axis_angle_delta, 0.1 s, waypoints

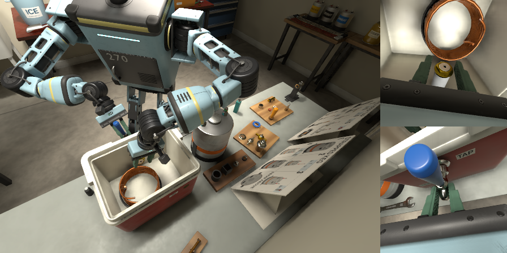R 390 76 916, 36 60 -72, 69 -69 -22, 20. L 494 188 924, 8 -24 -97, 68 -70 23, 45. Base. Camera 807 392 1542, -64 -8 -76, -19 98 6

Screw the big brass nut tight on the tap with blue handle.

right position: -0.1 0.2 -0.2; rotation: -0.70 -0.71 -0.05 21.5; gripper: 0.0
left position: 0.3 -0.2 0.0; rotation: 0.70 0.71 0.05 22.0
base: 0.0 0.0 0.0
